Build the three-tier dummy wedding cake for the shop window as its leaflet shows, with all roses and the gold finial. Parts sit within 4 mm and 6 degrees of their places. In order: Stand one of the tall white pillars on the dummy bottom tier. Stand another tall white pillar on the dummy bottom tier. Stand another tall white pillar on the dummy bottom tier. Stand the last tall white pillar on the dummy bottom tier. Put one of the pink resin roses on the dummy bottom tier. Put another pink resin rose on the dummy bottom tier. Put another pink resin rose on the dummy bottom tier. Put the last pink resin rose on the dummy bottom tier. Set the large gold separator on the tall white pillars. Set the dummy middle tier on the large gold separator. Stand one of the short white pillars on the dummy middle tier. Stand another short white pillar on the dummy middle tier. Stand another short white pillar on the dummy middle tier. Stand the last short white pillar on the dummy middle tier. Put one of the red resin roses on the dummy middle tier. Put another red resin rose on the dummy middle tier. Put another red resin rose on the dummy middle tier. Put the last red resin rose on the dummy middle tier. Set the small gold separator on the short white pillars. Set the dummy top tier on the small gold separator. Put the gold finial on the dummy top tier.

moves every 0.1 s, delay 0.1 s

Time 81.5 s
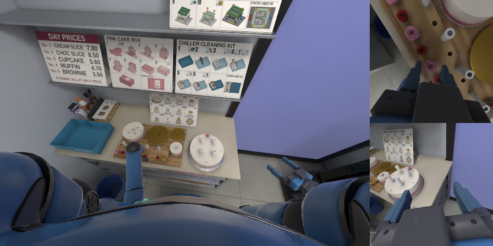C555 R621664300464541584592499540094e565654240 L416718333477594525573500568043e450654241

hold
L500504500
L500509500
L500514500
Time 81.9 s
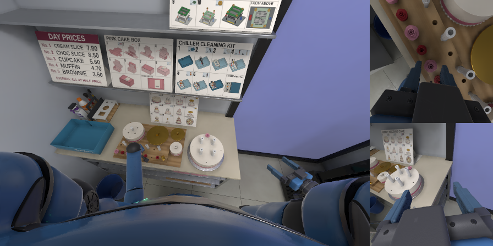C555 R621664300464541584592499540094e564654240 L416719333477594525573500568043e450654241

L500518500
L500516500
L500511500
hold
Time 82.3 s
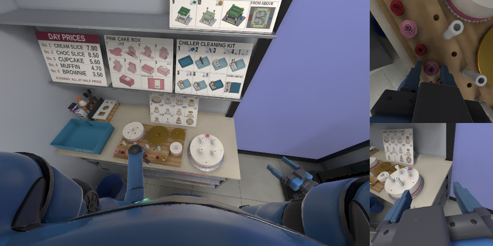C555 R621664300464541584592499540094e564654240 L416726333477594525573500568043e449654242

hold
hold
L500500500500500500460
L500500500500500500460
L500500500500500500460
